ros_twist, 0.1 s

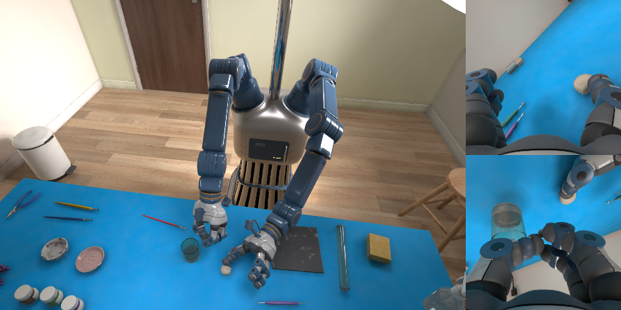R 743 -151 94, 54 1 -84, 44 85 29, 0, tips 0 -11 108, 15 8 112, -15 7 111. L 792 -46 53, 83 -54 -13, -52 -66 -54, 108, tips 0 66 116, 15 -64 118, -15 -64 118. Camera 1108 -22 777, -72 -11 -68, -16 99 0

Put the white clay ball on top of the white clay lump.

right_twist: {linear: {x: 0.093, y: 0.132, z: -0.100}, angular: {x: -0.09, y: -0.14, z: 0.34}}
right_gripper: {position: 0.000}
right_thumb: {thumb_x: 0.000, thumb_y: 0.000, thumb_z: 0.000}
right_index: {index_x: 0.000, index_y: 0.000, index_z: 0.000}
right_middle: {middle_x: 0.000, middle_y: 0.000, middle_z: 0.000}
left_twist: {linear: {x: 0.004, y: -0.003, z: -0.002}, angular: {x: 0.00, y: 0.00, z: 0.00}}
left_gripper: {position: 0.108}
left_thumb: {thumb_x: 0.000, thumb_y: 0.000, thumb_z: 0.000}
left_index: {index_x: 0.000, index_y: 0.000, index_z: 0.000}
left_middle: {middle_x: 0.000, middle_y: 0.000, middle_z: 0.000}
